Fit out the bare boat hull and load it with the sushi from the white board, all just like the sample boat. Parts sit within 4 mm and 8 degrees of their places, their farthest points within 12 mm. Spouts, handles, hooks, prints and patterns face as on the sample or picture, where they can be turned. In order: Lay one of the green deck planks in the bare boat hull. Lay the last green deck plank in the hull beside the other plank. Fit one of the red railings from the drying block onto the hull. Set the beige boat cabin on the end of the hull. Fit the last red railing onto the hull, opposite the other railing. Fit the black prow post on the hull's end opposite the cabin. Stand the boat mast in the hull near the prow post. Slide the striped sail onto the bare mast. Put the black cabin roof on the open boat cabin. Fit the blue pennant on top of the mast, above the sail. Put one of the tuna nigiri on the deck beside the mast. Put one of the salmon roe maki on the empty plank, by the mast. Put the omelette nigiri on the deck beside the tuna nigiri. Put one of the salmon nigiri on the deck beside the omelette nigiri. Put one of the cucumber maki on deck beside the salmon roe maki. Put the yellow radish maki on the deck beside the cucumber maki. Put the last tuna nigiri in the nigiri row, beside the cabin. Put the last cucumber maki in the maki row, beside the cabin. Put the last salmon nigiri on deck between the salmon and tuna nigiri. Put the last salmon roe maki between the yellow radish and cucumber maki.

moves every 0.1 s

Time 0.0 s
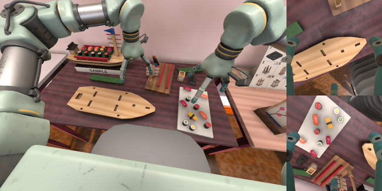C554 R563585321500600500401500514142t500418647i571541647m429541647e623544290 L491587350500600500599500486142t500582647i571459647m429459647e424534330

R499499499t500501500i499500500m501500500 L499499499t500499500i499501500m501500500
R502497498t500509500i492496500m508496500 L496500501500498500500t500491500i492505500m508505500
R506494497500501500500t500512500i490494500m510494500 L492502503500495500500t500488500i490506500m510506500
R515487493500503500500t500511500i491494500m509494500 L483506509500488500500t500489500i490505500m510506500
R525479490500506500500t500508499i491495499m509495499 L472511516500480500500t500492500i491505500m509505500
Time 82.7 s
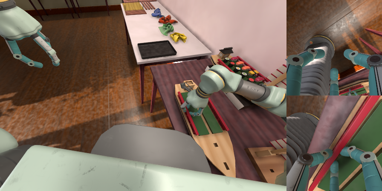C554 R562628318492600500599508514021t500488647i518511647m482511646e627574283 L417560332501600500485500599046t500531646i526485647m473485647e371532288

hold
R501498499
hold
hold
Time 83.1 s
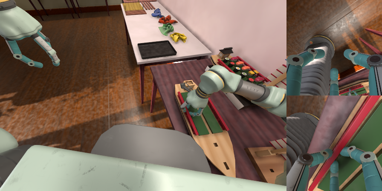C554 R562628318492600500599508514021t500488647i518511646m482511646e627574283 L417560332501600500485500599046t500531646i526485647m473485647e371532288

hold
hold
hold
R500498499t500507497i497495498m502495498
R500497499t500500499i499500500m501500500
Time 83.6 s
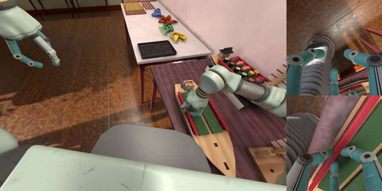C554 R562628318492600500599508514021t500487647i518511646m481511646e627574283 L417560332501600500485500599046t500531646i526485647m473485647e371532288

R501497499t500498500i501501500m499501500
R502496499t500498500i503501500m497501500
R502491499t500497500i504501500m496501500
R501486499t500489499i508503500m492503500
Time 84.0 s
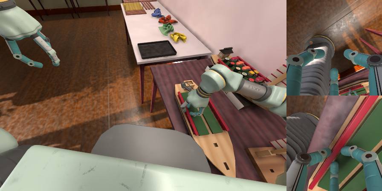C554 R562627318492600500599508514027t500484648i520512647m479512646e627574282 L417560332501600500485500599046t500531646i526485647m473485647e371532288

R500484499t500486498i505502500m494503500
R499486499t500491499i502501500m498501500
R496491499t500497500i499499500m502499500
R493495498499500500500
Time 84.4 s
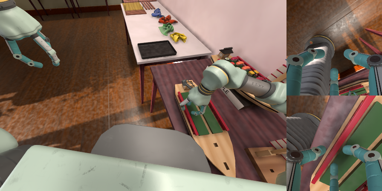C554 R562623318492600500599508514040t500472646i524514647m475514646e627571283 L417560332501600500485500599046t500531646i526485647m473485647e371532288

R491499497499500501500
R491501497
R494503497
R497505498
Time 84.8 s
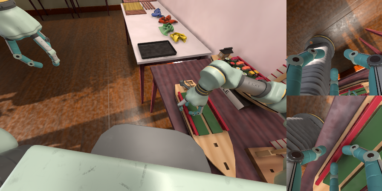C554 R559623317491600499599509513038t500473647i523513647m477513646e626572285 L417560332501600500485500599046t500531646i526485647m473485647e371532288

R499507499
R500507499
R500507499
R501508499
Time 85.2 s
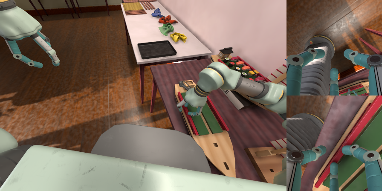C554 R558625317492600500599508514037t500473647i523513646m477513646e626573285 L417560332501600500485500599046t500531646i526485647m473485647e371532288

R501511499
R501513499m500500501
Rm501501502
R500513498i500501502
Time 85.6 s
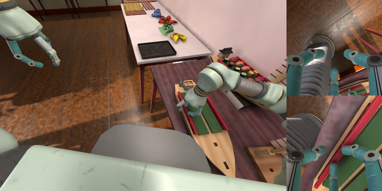C554 R559625318492600500599508513037t500473647i523512645m476512645e626573286 L417560333501600500485500599046t500531646i526485647m473485647e372532289

Rm501502503
Ri500502503
Rm502502504
hold
R502506498499502502500t500497500i505505503m498505504
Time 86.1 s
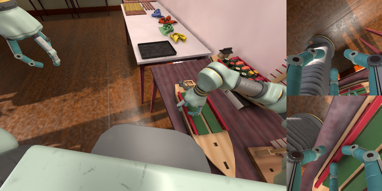C554 R559625318493600500599507513037t500473647i523512646m476512646e626573287 L417560333501600500485500599046t500531646i526485647m473485647e372532289

R504492498499504502500i506505502m497505503
R512482496499511502500t500497500i506506502m496506503
R523475493500521501500m494506503
R536473487500533500500i501500500m498501500
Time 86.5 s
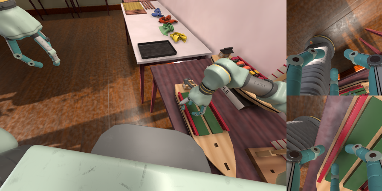C554 R563620316492600500600508499048t500470647i528518648m473518649e628571283 L417560332501600499485501599046t500531646i526485647m473485647e371532287

R547478481500545499500i499498499m500498498
R554483479500553499500
R558487479500557499500i498498499
R559489480500558499500i499499499m500499499
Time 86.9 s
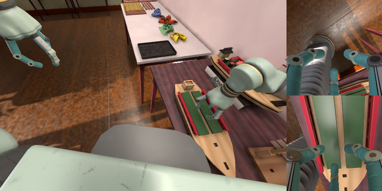C554 R577615311494600504587507451046t500470647i527516647m474516647e637568268 L416560332501600500485500599046t500531646i526485647m473485647e371532288

R560490480499558499500
R560490480499558500500
R560490479499558500500
R559491479499558500500
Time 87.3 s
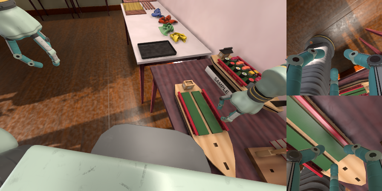C554 R599612304498600506531506405045t500470647i526515647m474515646e645564249 L417560332501600500485500599046t500531646i526485647m473485647e371532288

R559492479499558499500
R559493480499559499500
R559494480499559500500
R559495480499559500500
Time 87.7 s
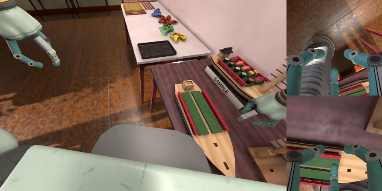C554 R619610298501600505465505406045t500470647i526515647m474515646e647558233 L417560332501600500485500599046t500531646i526485647m473485647e371532288

R560496479499558500500
R560497480499558500500
R560498480499558501500
R559499480499558501500
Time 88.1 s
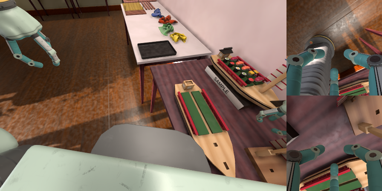C554 R639609292503600502415503448045t500470647i526515647m474515646e647551221 L417560332501600500485500599046t500531646i526485647m473485647e371532288

R559500479500558501500
R559501479500558500500
R559502479500559500500
R559503480500559500500
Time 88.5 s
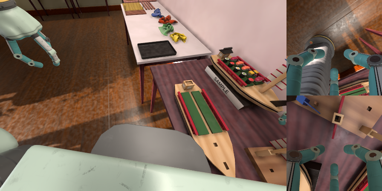C554 R658610285502600500401502512045t500470647i526515647m474515646e646547216 L417560332501600500485500599046t500531646i526485647m473485647e371532288

R560504480500559500500
R559505479500558501500
R559505479501558501500
R558505479501557500500
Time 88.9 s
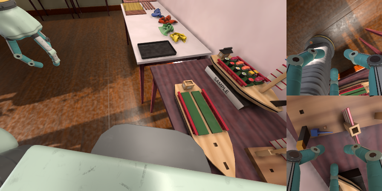C554 R678612279500600499429501571045t500470647i526515647m474515646e646547216 L417560332501600500485500599046t500531646i526485647m473485647e371532288

R557506480501556500500
R552507482500551500500
R544509484500545500500
R534510487500535499500
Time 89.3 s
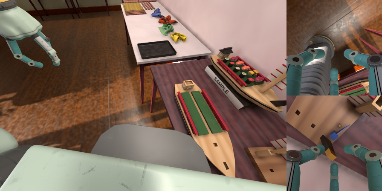C554 R695615273499600499479500598045t500470647i526515646m474515646e647552221 L416560332501600500485500599046t500531646i526485647m473485647e371532288

R523510490500524499500
R513508494500514499500
R506504497
hold
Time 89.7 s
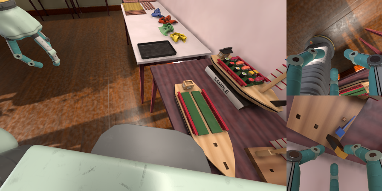C554 R700618271499600499496500600045t500470647i526515646m474515646e647554225 L416560332501600500485500599046t500531646i526485647m473485647e371532288

hold
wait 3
R498498499
R497497499
hold
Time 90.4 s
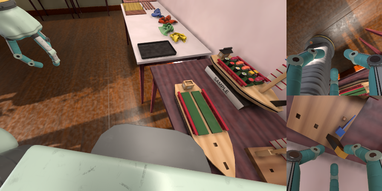C554 R700618271500600499496501600045t500470647i526515646m474515646e647554225 L416560332501600500485500599046t500531646i526485647m473485647e371532288

R498498499
hold
hold
R499503500
R499507500501501500500
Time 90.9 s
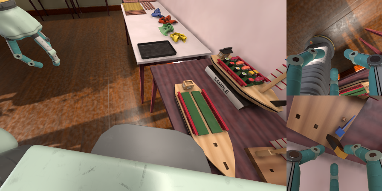C554 R699618271500600499496501600045t500470647i526515646m474515646e647554225 L416560332501600500485500599046t500531646i526485647m473485647e371532288

R499513499
R499516499
R499519499
R499521500
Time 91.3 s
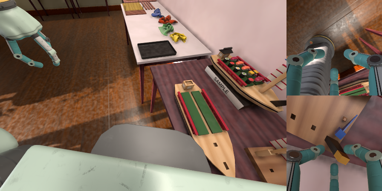C554 R700624272500600500497500600045t500470647i526515646m474515646e647555225 L416560332501600500485500599046t500531646i526485647m473485647e371532288

R499522500
R499521500
R499518499
R499513499
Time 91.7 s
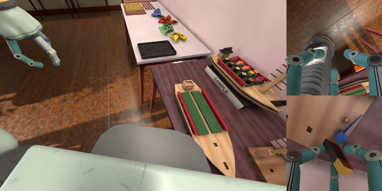C554 R700631272500600500497500600045t500470647i526515646m474515646e647558227 L416560332501600500485500599046t500531646i526485647m473485647e371532288

R499507499
R499503499
hold
hold
hold
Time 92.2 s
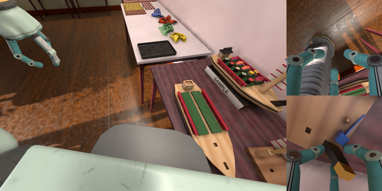C554 R700633272500600500497500600045t500470647i526515646m474515646e647559227 L416560332501600500485500599046t500531646i526485647m473485647e371532288

Rt500504500i497498500m503498500
Rt500505500i496498500m504498500
Rt500505500i496498500m504498500
Rt500505500i496498500m504498500
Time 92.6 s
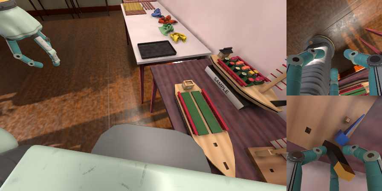C554 R700633272500600500497500600036t500475647i523513646m477513646e647559227 L416560332501600500485500599046t500531646i526485647m473485647e371532288

Rt500505500i496498500m504498500
Rt500505500i496498500m504497500
Rt500505500i496498500m504497500
Rt500505500i496497500m504497500
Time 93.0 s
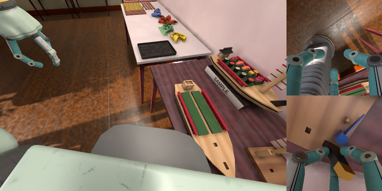C554 R700633272500600500497500600025t500481647i519511647m482510647e647559227 L416560332501600500485500599046t500531646i526485647m473485647e371532288

Rt500505500i496497500m504498500
Rt500505500i496497500m504498500
Rt500505500i496498500m505498500
Rt500499500i495498500m501500500
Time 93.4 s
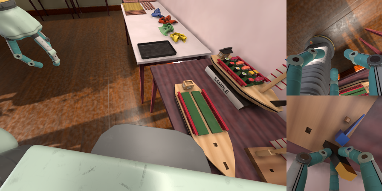C554 R700633272500600500497500600018t500485647i515509647m484509647e647559227 L416560332501600500485500599046t500531646i526485647m473485647e371532288

Rt500509496i488494494m512493494
Rt500518489i478487484m523487484
R499498499t500522487i474486481m528485480
R499493499t500516491i479490486m523489485
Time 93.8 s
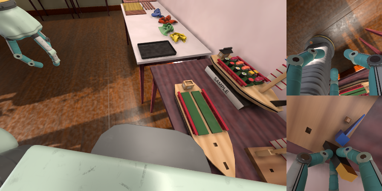C554 R700633272500600500497500600012t500489645i513505645m486507646e647559227 L416560332501600500485500599046t500531646i526485647m473485647e371532288

R498487499
R498480500t500513493
R495475500501498499500
R488466503501492499500
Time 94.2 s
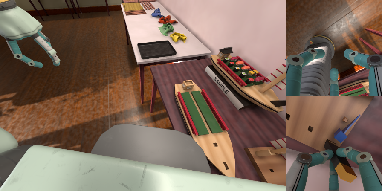C554 R699627272500600501496499600011t500490644i513506645m486507646e647557226 L416560332501600500485500599046t500531646i526485647m473485647e371532288

R477457505500483499500
R459452510500469500500i478492487
R443451514500457500500
R432453517500448500500e497482477
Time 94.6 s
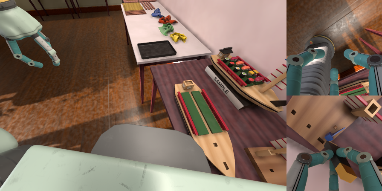C554 R686613276500600501461500592011t500490644i513506645m486507646e646549218 L416560332501600500485500599046t500531646i526485647m473485647e371532288

R428456519500444500500t500514492i475491484m527489482
R426463520500442500500t500516490i473489481m529487479
R425472520500442501500t500518489i470488478m532486476
R424484520500441501500
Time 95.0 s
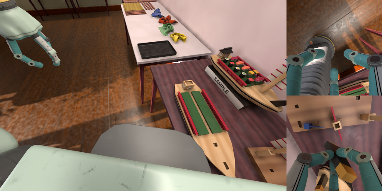C554 R662601283500600501413500550010t500491644i513506645m486507646e646545213 L417560332501600500485500599046t500531646i526485647m473485647e371532288

R424494520499441501500
R424500521500441501500
R424503521500441501500t500516490
R425504521500441500500t500514492i472490481m530488479
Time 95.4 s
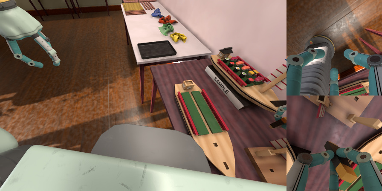C554 R638601290500600500401500485010t500491644i513506645m486507646e647548219 L417560332501600500485500599046t500531646i526485647m473485647e371532288

R425505520500442500500t500513493i473491482m529489481
R428505520500444500500t500509496i477493486m525491485
R433505518500447501500m525491484
R442505516500454501500t500509495i476493486
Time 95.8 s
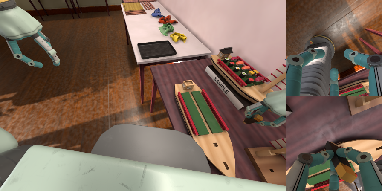C554 R617603296500600500424500435011t500491645i513506646m486507646e647559234 L417560332501600500485500599046t500531646i526485647m473485647e371532288

R453506512500463500500
R466506509500473500500
R477506506500482500500
R487504502500490501500
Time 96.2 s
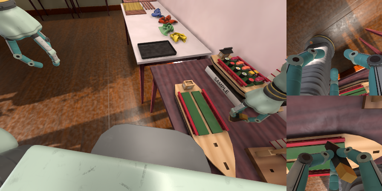C554 R603605300500600500454500411011t500491644i513507646m486507646e645564246 L417560332501600500485500599046t500531646i526485647m473485647e371532288

Rt500508495i475493485m526491483
hold
R500499499500500500500
hold
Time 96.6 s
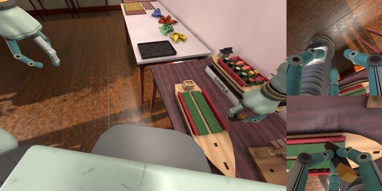C554 R602606300499600500456499410011t500490644i513507646m486507646e645565247 L417560332501600500485500599046t500531646i526485647m473485647e371532288

hold
Rt500508496i475494484m527491482
hold
hold
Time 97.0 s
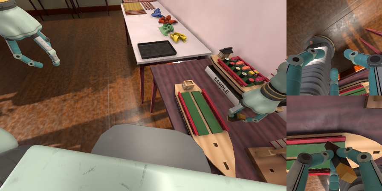C554 R603606300500600499456499410011t500490644i513507645m486507646e645565247 L417560332501600500485500599046t500531646i526485647m473485647e371532288

R501499499t500507496i474494484
hold
Rt500507497m528491482
hold
hold
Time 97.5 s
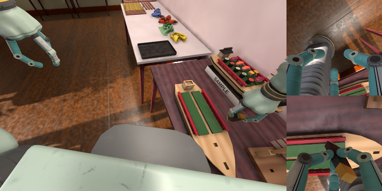C554 R603606300500600499456499410011t500490645i513507645m486507646e645565247 L417560332501600500485500599046t500531646i526485647m473485647e371532288

B499501495
Rt500506497 B496502482
R500499498m528491481 B491505463
B487507447
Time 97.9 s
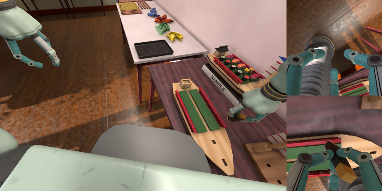C554 R603606300500600499456499410011t500490645i513507645m486507646e645565246 L416560332501600499485501599046t500531646i526485647m473485647e371532287

Ri473494484 B485509437
Rm529491481 B485508435
B487508441
B490506454
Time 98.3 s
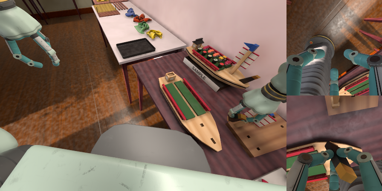C554 R603606300500600500456500410011t500490645i513507645m486507646e645565247 L417559332501600500485500599046t500531646i526485647m473485647e371532289

Rt500505498 B494504472
B497501486
Ri473495483m529491480 B498499483
B496497467
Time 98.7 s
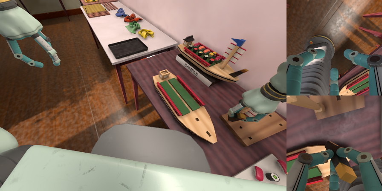C554 R603606300500600499456499410011t500490645i513507645m486507646e645565247 L417560333501600500485501599046t500531646i526485647m473485647e372532288

B493495449
B491495438
Rm530491480 B491495435
B492495439
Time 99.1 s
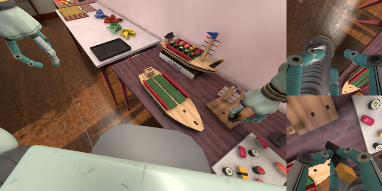C554 R603606300500600500456499410011t500490645i513507645m486507646e645565246 L416559332501600500485500599046t500531646i526485647m473485647e370532288

B494496451
B496498468
hold
Rt500504498
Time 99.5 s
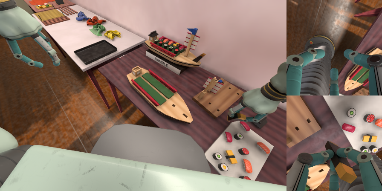C554 R603606300499600500456499410011t500490645i513507645m486507646e644565247 L416559332501600500485500599046t500531646i526485647m473485647e370532289

Ri472494483
hold
hold
hold
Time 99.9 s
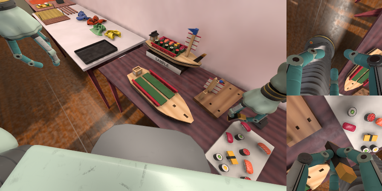C554 R603606300500600499456499410011t500490645i513507645m486507646e645565246 L417560332501600500485501599046t500531646i526485647m473485647e371532288

hold
hold
hold
R494499501500496500500 L504501502500501500500t500495500i495503500m505503500
